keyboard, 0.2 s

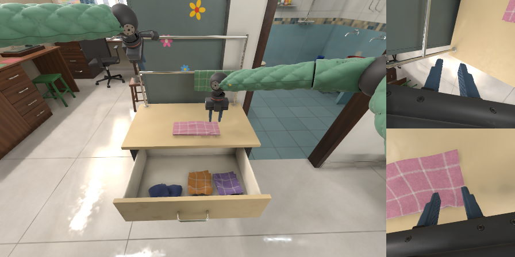R 117 496 678, 0 100 1, 100 0 0, 38. L -225 223 727, -2 81 58, 2 58 -81, 28. Base. Head 0 39. Camera 1362, 0 64 77, 100 0 0

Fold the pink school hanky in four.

R> f2 w1 q2 L> r8 w7
